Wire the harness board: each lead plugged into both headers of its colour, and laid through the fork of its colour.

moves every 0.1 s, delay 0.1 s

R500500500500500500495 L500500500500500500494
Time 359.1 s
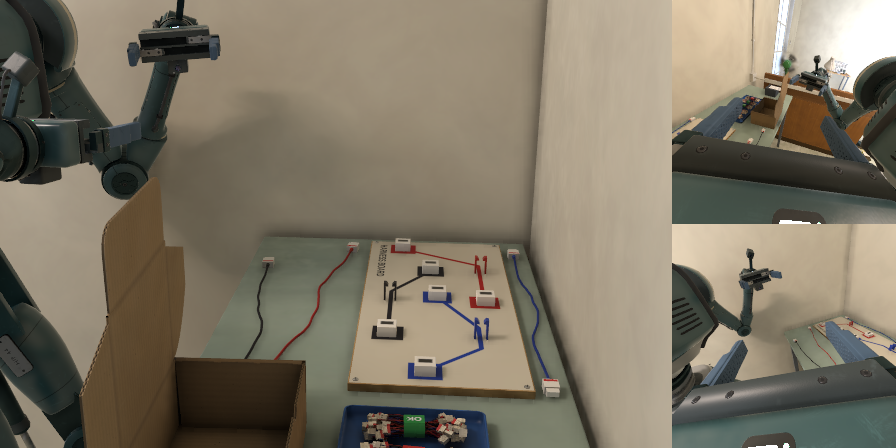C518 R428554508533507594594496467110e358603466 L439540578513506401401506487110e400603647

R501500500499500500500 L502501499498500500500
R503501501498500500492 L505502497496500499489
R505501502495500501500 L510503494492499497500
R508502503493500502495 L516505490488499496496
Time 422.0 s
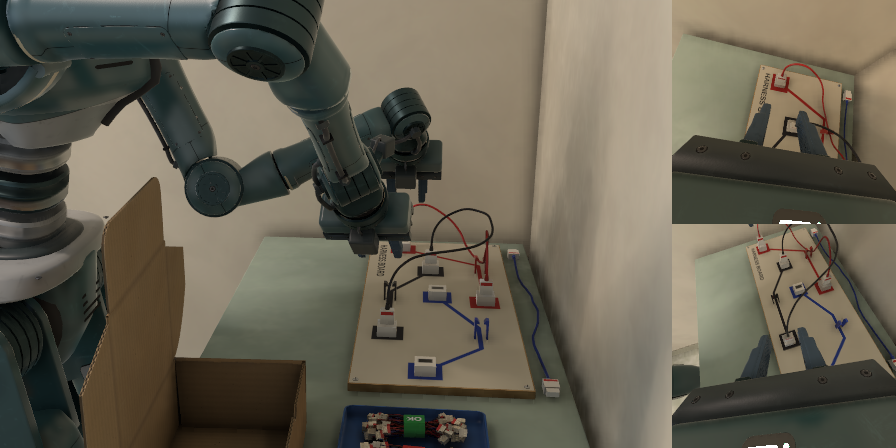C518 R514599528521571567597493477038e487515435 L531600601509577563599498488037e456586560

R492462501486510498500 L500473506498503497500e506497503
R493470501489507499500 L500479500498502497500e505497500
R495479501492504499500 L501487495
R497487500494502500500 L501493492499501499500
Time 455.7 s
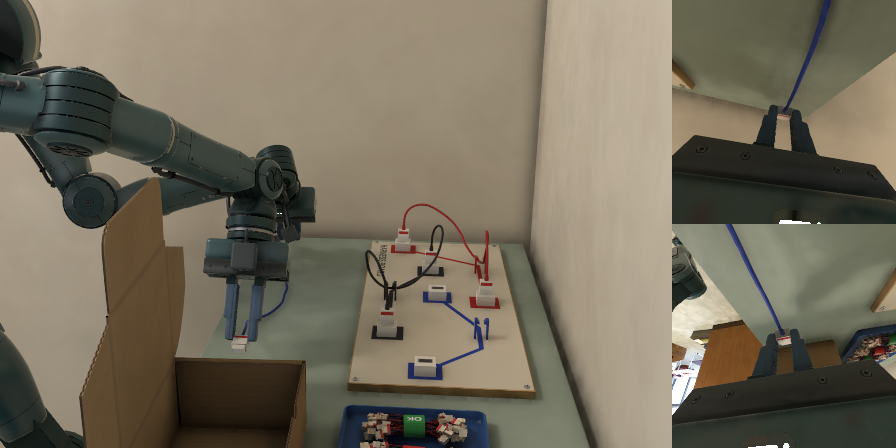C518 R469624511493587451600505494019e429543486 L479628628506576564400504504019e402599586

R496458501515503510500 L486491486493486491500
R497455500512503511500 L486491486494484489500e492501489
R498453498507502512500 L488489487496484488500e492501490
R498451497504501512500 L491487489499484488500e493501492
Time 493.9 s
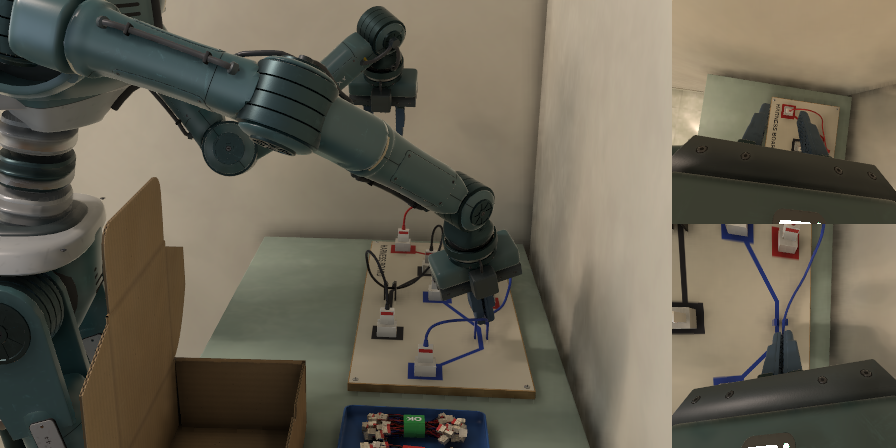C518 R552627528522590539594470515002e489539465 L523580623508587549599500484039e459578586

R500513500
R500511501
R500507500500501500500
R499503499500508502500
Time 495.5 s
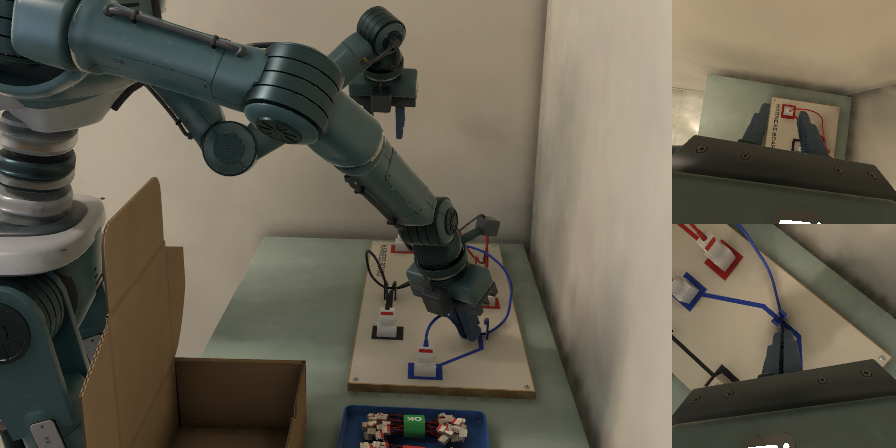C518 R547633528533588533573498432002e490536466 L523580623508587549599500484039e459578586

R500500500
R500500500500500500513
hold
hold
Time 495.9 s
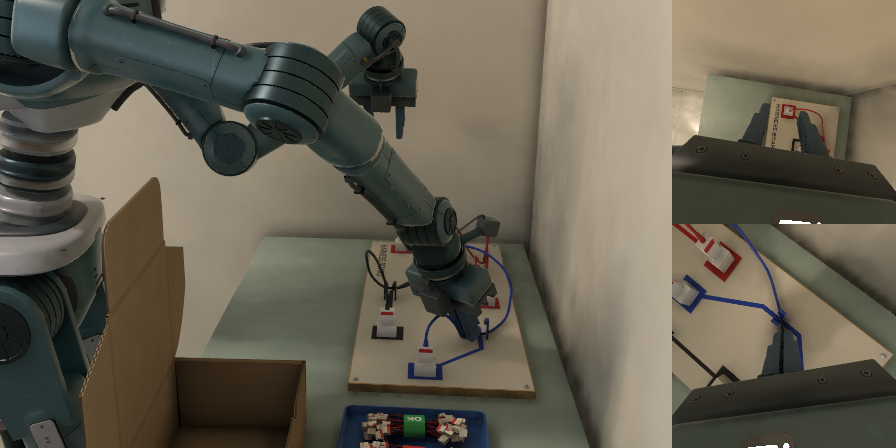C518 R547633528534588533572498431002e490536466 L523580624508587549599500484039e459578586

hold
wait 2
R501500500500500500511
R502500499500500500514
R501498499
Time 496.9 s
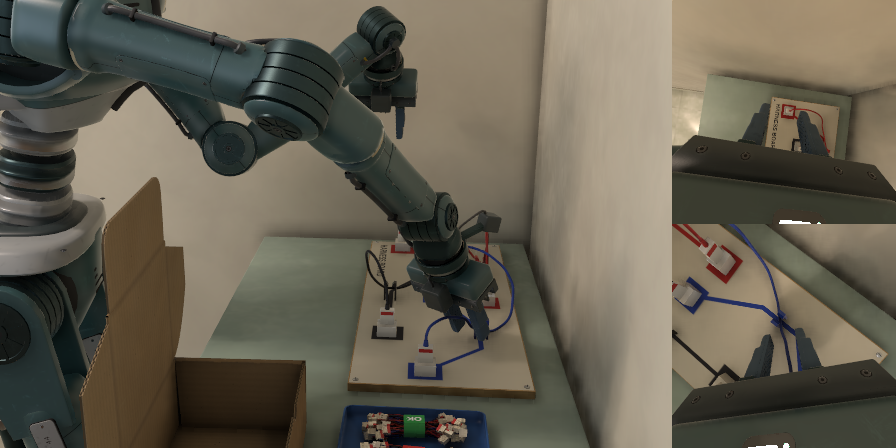C518 R547630528534588533572498431032e490534465 L523580623508587549599500484039e459578586

R499458497
R498454498
R498458498500499500503
R499469498
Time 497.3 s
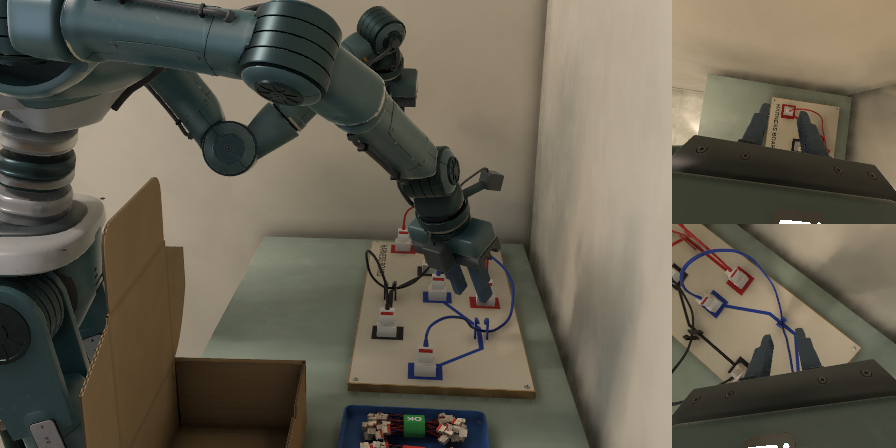C518 R547614527534588533572498431032e490523459 L523580623508587549599500484039e459578586

R499480499500500501500
R499490500
hold
hold
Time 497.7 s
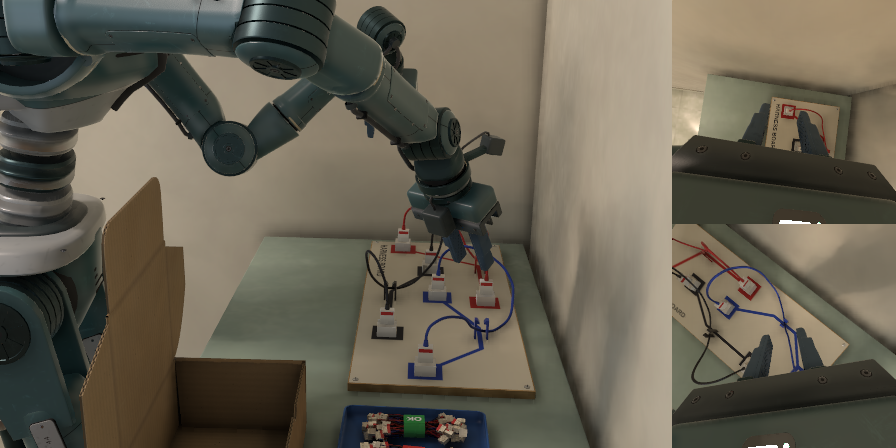C518 R547604526533588533572498431035e489518456 L523580623508587549599500484039e459578586

hold
hold
R497497500500500500510 L500500500500500500511
R493494500500500500520 L500500500500500500521
R488488499
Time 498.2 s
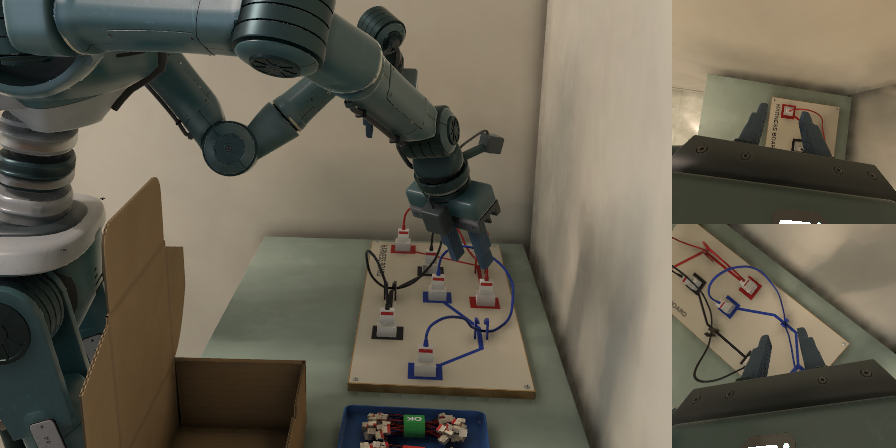C518 R546604526533588533573499431037e489518455 L523580624508587549599500484045e459578586

R482484499500500500519e496483492 L500500500500500500517
R475477499
R471474499500500500506
R469472499
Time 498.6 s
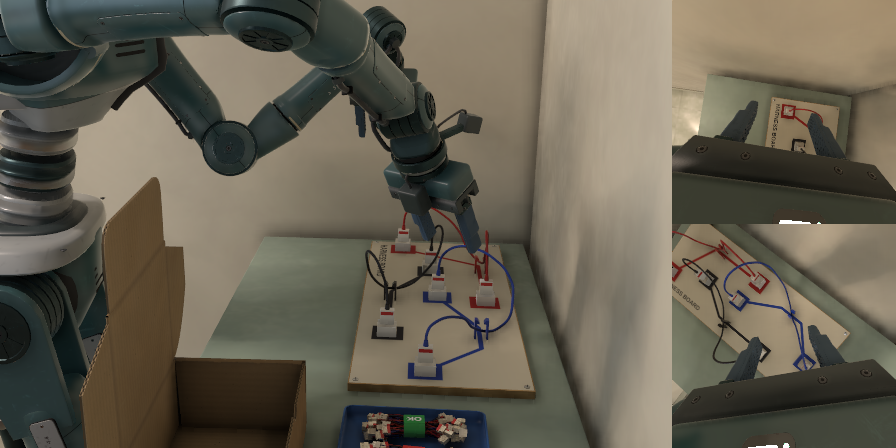C518 R539597526533588533572499431065e487511451 L523580624508587549599500484071e459578586

R469472499
R473475499
R478481500
R485487500
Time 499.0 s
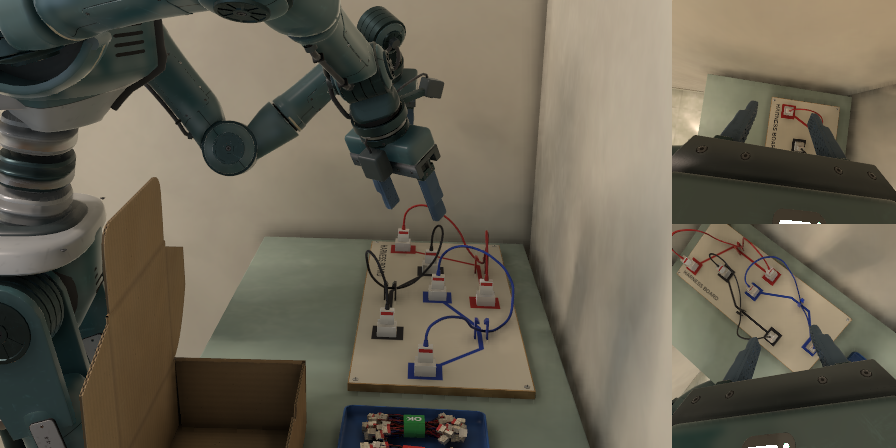C518 R526585525534588533572498431069e482504444 L523580624508587549599500484071e459578586

R490492500
R496496500
R498499500
R500500500
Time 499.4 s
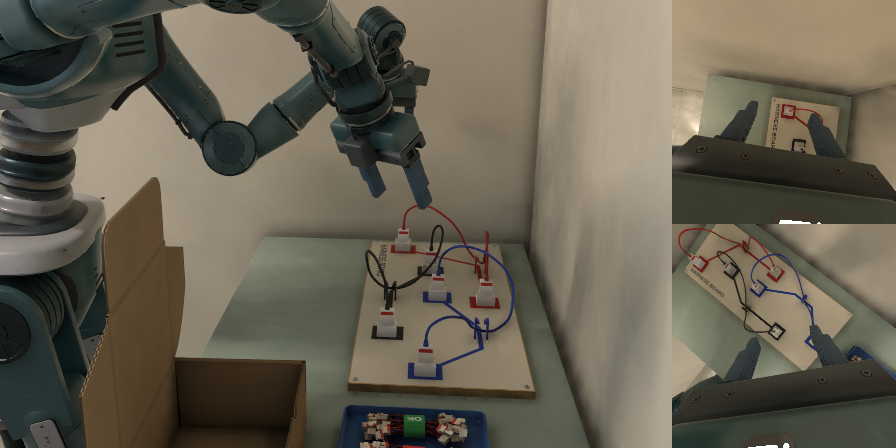C518 R522582525533588533572499431069e480502442 L523580624508587549599500484071e459578586

hold
hold
hold
hold
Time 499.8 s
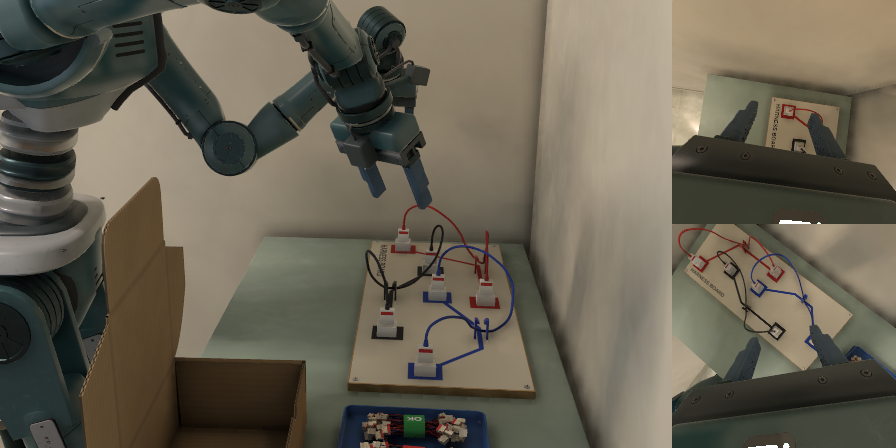C518 R522582525533588533572499431069e480502442 L523580624508587549599500484071e459578586

hold
hold
hold
hold
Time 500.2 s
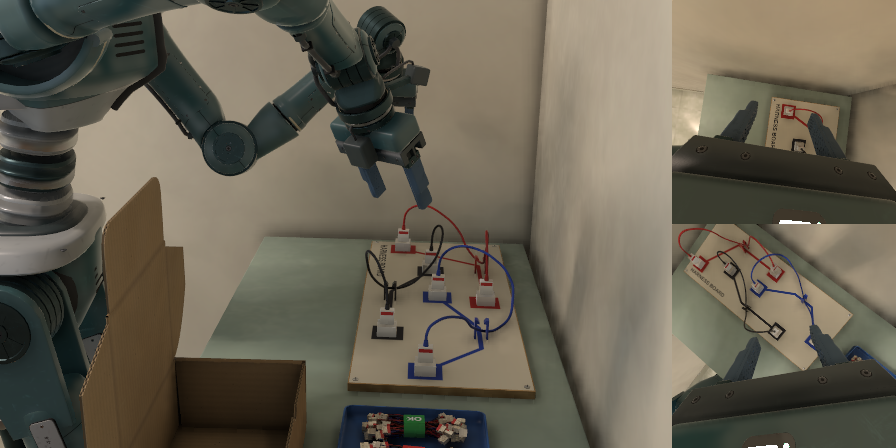C518 R522582525533588533572499431069e480502442 L523580624508587549599500484071e459578586

done
